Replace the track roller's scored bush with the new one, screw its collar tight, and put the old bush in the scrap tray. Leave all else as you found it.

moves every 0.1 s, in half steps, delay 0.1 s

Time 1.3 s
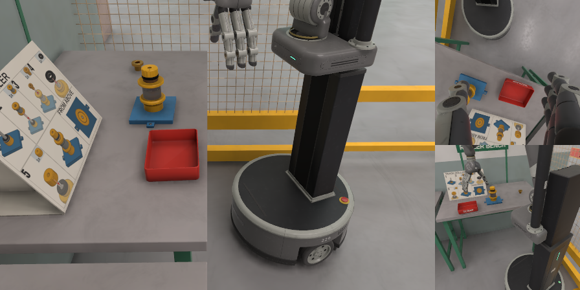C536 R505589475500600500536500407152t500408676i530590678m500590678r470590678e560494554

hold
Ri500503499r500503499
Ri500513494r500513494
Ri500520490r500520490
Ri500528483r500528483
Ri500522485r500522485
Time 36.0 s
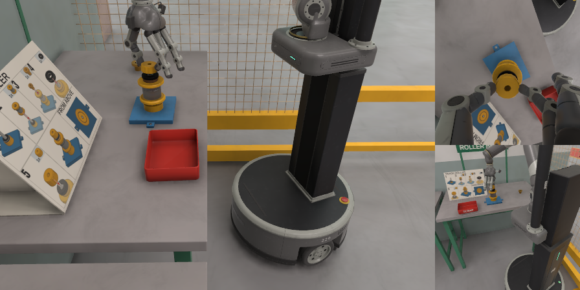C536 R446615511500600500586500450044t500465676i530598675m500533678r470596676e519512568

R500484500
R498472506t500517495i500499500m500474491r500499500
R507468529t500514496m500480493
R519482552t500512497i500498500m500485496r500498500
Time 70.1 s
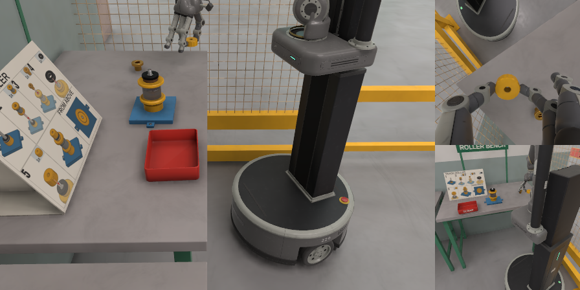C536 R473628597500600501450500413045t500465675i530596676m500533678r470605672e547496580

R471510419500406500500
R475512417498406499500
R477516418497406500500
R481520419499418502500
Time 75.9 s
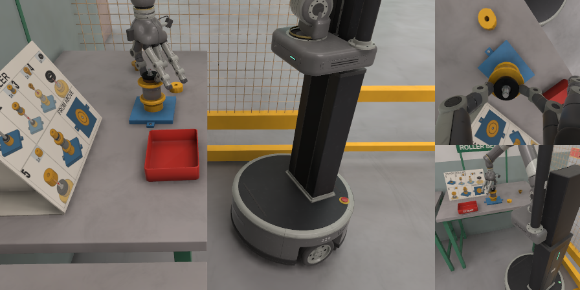C536 R447624510500600500572500431048t500461675i530619662m500532677r470621660e522511558

Ri500492506r500492506
Rt500525493i500492505r500492505
R501496498i500492505r500492505
R504484498i500492505r500492505
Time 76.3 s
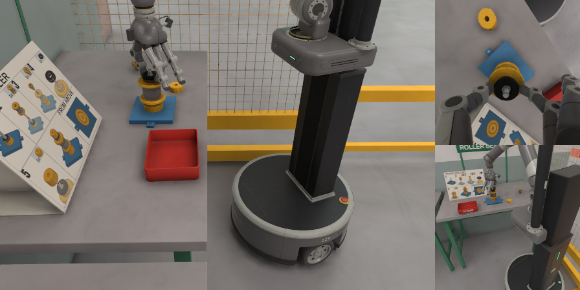C536 R447624511500600500572500431047t500462675i530610669m500532677r470611667e522511558

R505470497i500492505r500492505
R505458497r500492504
R503452503m500468489r500491504
R508450519
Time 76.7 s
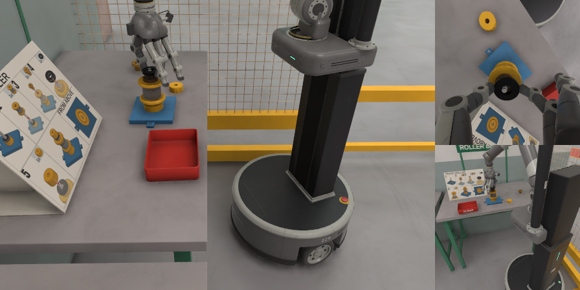C536 R448619510500600500572500431047t500462675i530601674m500532677r470601673e524509559

R514456543
R523488566
R529524578
R528544580
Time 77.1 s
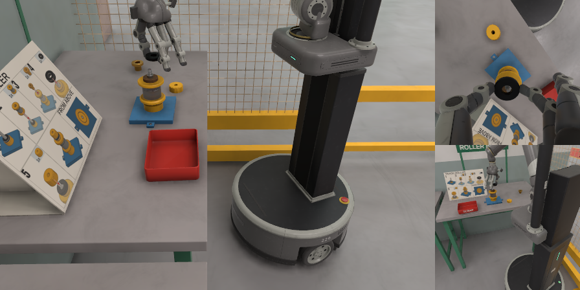C536 R451611519499600500573500431047t500462675i530599675m500533677r470595675e531504563

R529550578
R530556577
R527558571
R523560566
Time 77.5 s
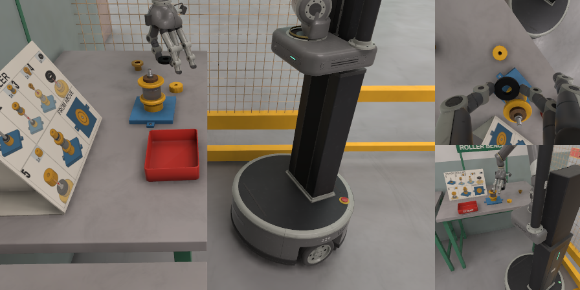C536 R457622536500600500572500431047t500462675i530599675m500533677r470595675e535502569

R521558559
R515550541
R509540523
R504522511
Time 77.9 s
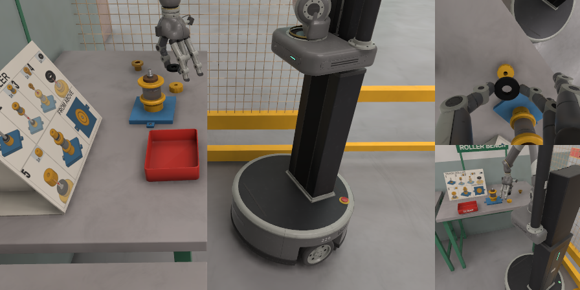C536 R462635549500600500573500431047t500462675i530599675m500533677r470595675e533502573

hold
hold
hold
hold
